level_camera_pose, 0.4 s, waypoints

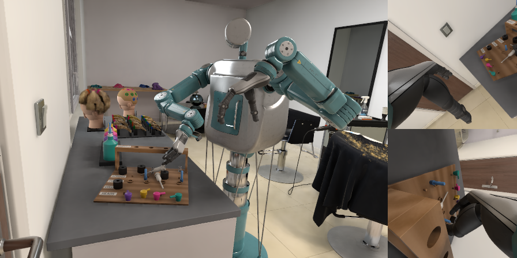R -101 389 1012, -68 73 7, 6 14 -99, 18, tips 15 24 124, 15 70 125, 6 44 74. L 139 138 723, 0 100 0, 93 0 36, 96, tips 15 12 123, 21 -106 124, 4 -106 125. Base. Camera 476, 1 24 97, 100 -6 0
R475597503432573507506514401018t500500500i500500500m500500500 L535534431500600500593500536096t500500500i500500500m500500500 B500500500

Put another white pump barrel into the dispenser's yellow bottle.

R475603503432573506506514401018t500502500i500499500m500501500
